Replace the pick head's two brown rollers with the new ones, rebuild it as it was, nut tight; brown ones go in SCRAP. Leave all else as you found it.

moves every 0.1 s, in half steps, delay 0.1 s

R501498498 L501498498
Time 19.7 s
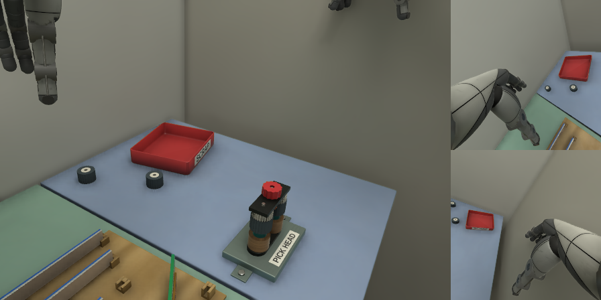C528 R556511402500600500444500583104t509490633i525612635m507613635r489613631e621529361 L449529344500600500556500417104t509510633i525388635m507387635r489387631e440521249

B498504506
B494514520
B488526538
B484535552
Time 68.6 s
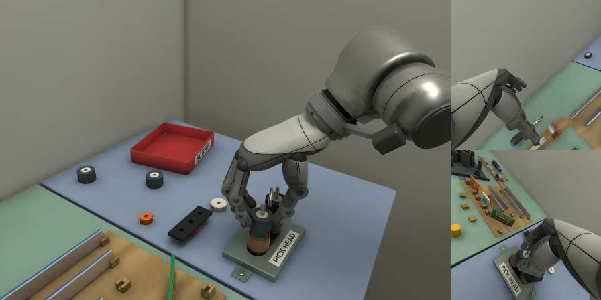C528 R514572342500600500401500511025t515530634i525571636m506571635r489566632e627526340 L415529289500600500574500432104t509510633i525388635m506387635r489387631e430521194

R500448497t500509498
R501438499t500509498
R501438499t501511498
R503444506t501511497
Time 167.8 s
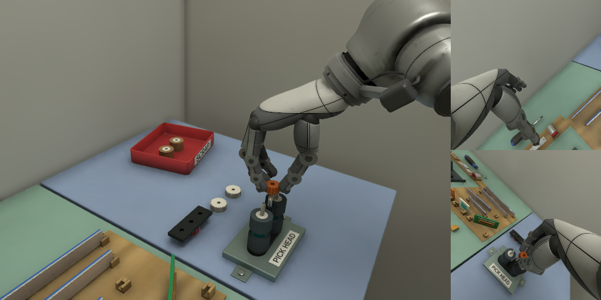C528 R517562347498600500405498531013t516535634i525564636m506564636r489557632e629527338 L415529289500600500574500432104t509510633i525388635m506387635r489387631e430521194

hold
R500512497
R500524497t499503499
R503526497t499503499
R501520499t499503499
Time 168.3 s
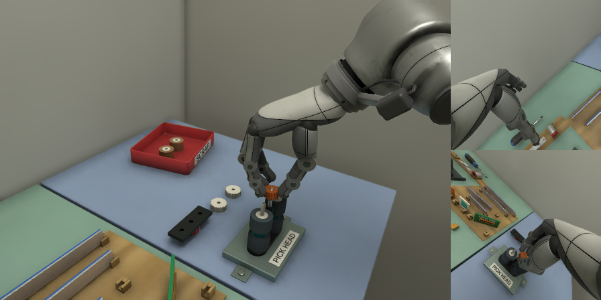C528 R517566347498600500405498530013t516535634i525564636m506564636r489557632e630529337 L415529289500600500574500432104t509510633i525388635m506387635r489387631e430521194

R500512497t499503499
Rt499503500
Rt499503500
Rt499503499
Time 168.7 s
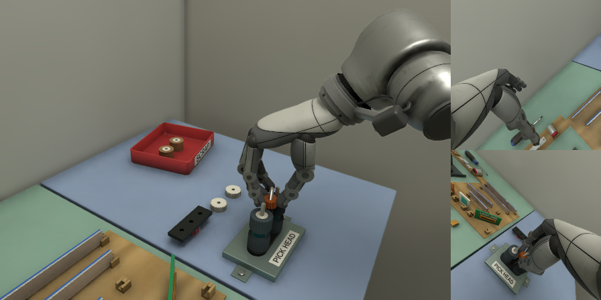C528 R517568347498600500405498531013t516535634i525564636m506564636r489557632e630530336 L415529289500600500574500432104t509510633i525388635m506387635r489387631e430521194

Rt499502499
R501500499t500501500i500499500m500499500
R501502499t500499500i500501500m500501500
Rr500501500
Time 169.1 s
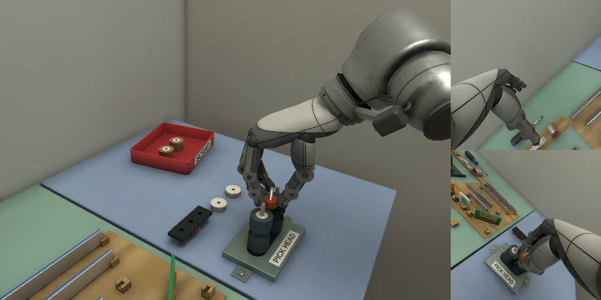C528 R517569347498600500405498531013t516534634i525564636m506564636r489557632e630530336 L415529289500600500574500432104t509510633i525388635m506387635r489387631e430521194

Rt500499500i500502500m500502500r500502500
Rt500499500
R500496497t499497500i500503500m500503500r500504500
R500482497t499494500i500507500m500507500r500510500
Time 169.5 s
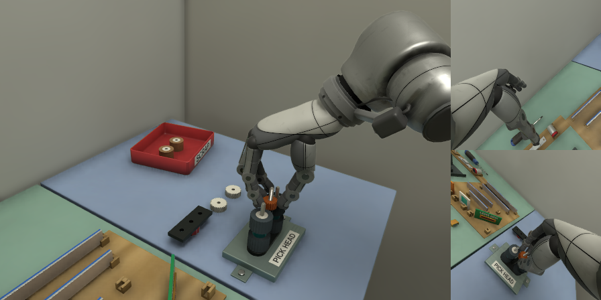C528 R517569347498600500405498531016t516533634i525566636m506566636r489559632e630530336 L415529289500600500574500432104t509510633i525388635m506387635r489387631e430521194

R500466500t499491500i500510500m500510500r500516500
R496454513t498489500i500512500m500512500r500512499
R490452529i500509500r500512500
R479468557t499496500r500508500
